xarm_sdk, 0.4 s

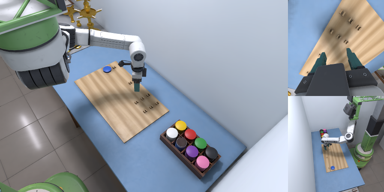R 741 118 114, 0 0 -100, -69 -72 0, 68. Base. Camera 279 -462 935, 42 47 -78, 77 -64 3
arm.set_servo_cartesian([741.4, 117.9, 114.5, 180.0, 0.1, -43.6])
arm.set_gripper_position(611)
base.move(0.0, 0.0, 0.0)

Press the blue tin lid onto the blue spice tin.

arm.set_servo_cartesian([735.5, 222.0, 105.7, 180.1, 0.1, -43.5])
